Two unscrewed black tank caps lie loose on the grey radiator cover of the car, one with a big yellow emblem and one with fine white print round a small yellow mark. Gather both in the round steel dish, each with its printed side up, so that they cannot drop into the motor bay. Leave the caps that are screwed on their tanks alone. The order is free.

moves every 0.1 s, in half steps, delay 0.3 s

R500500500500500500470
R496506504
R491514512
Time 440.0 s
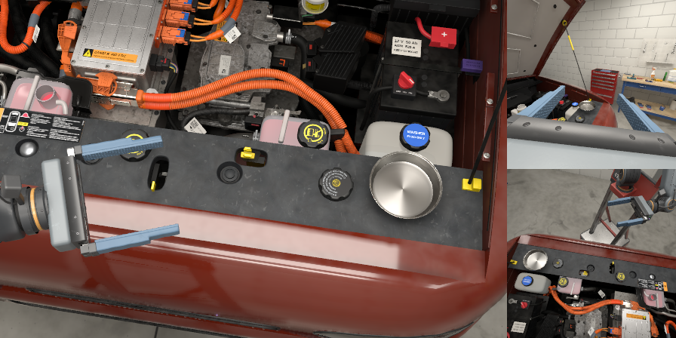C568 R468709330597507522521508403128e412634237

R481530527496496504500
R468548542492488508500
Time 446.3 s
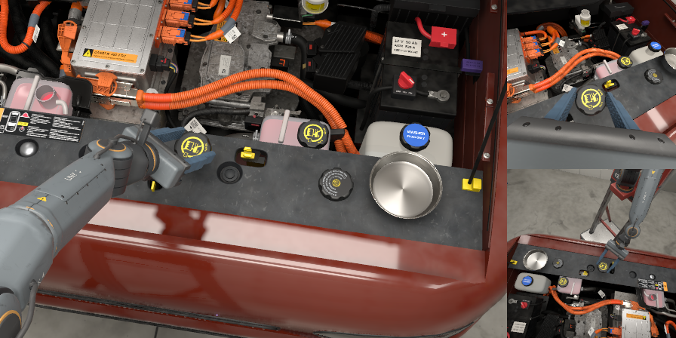C568 R473777377543576549575500434072e428649269

R617498480500518498500
R617498480500518498500
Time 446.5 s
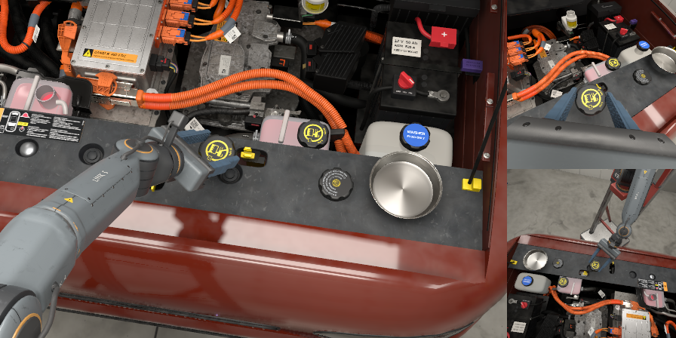C568 R485778375546576545570500428072e433650269

R617498482502520498500
R617500480502520500500
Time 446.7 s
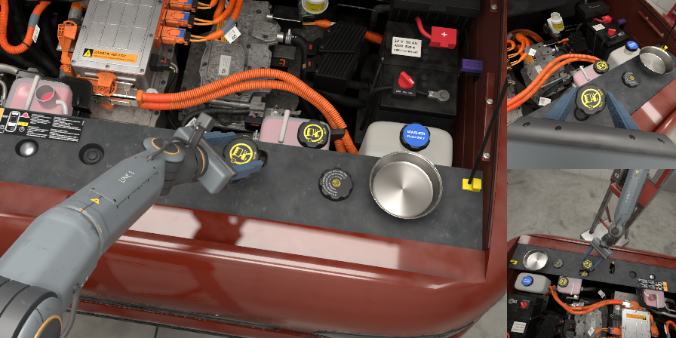C568 R498778373550576542565500424072e437652270

R617498480500518500500
R617498480500518498500
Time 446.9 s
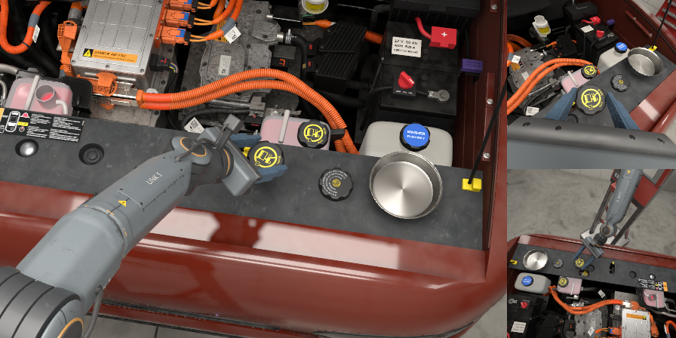C568 R510777371553576539560500420072e442654270

R617498482500520498500
R617500480500520498500
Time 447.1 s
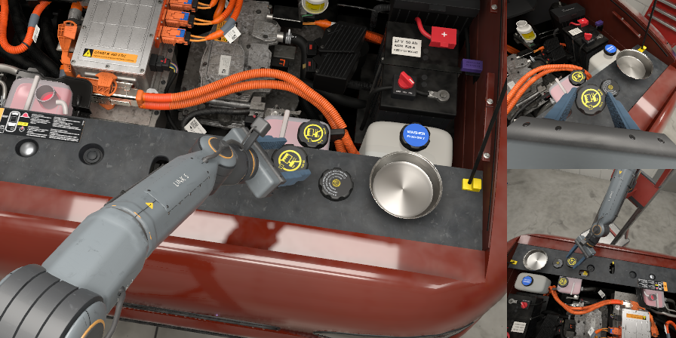C568 R519778369555576536555500416072e447656271

R617500480500518498500
R615502482500516498500
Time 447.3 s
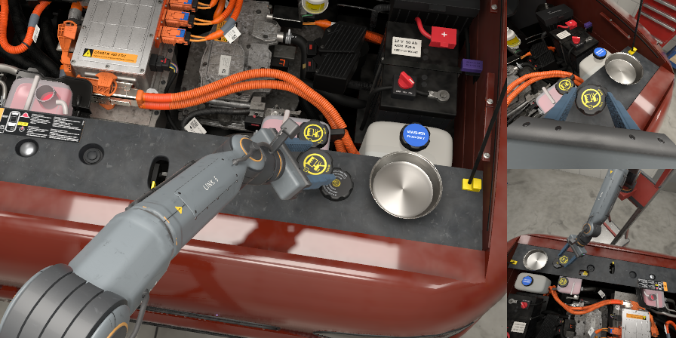C568 R535777367557576531548500412072e453659272

R613506482500514498500
R599512483502510498500
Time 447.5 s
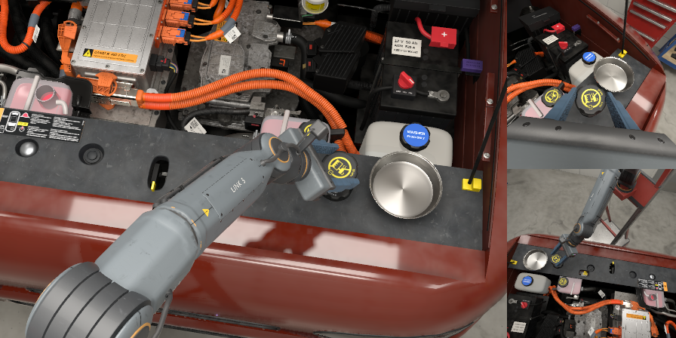C568 R547778365560576527541500409072e458663273

R583514486502506498500
R557514491
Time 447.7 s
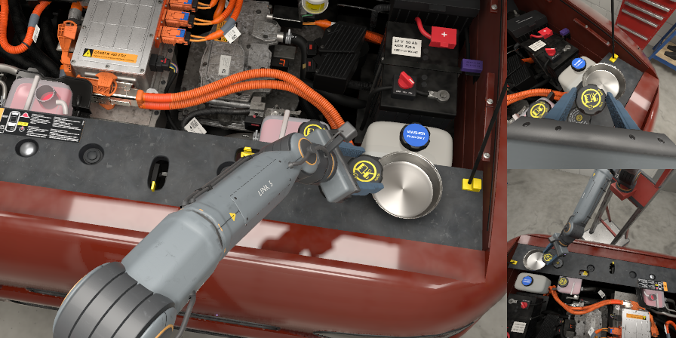C568 R556778363561576524537500407072e464667274

R534512494
R514506497
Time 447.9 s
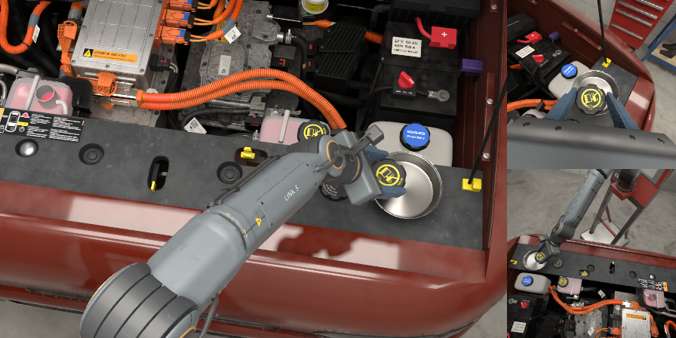C568 R568779361562575521533500405072e469672275

hold
hold
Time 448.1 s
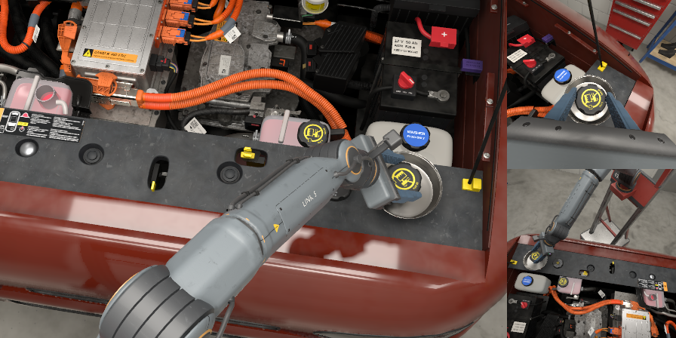C568 R577781360563575521531500405072e473675275

hold
hold
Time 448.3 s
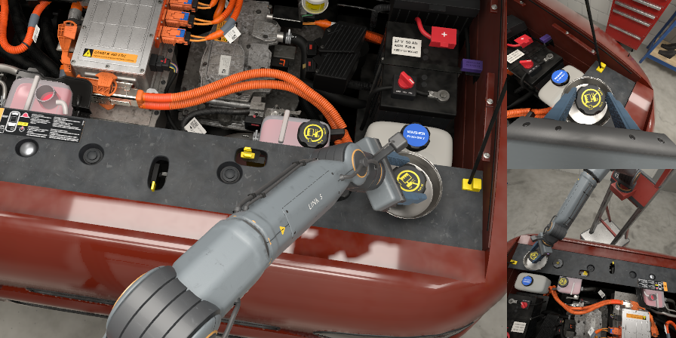C568 R579782359563575521531500405072e474676275

R500510502
R502524504
R504540508
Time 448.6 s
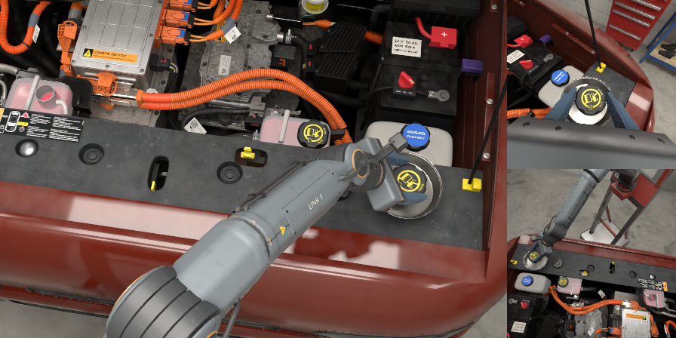C568 R579782359563575521531500405072e474676275

R504546508
R504544506
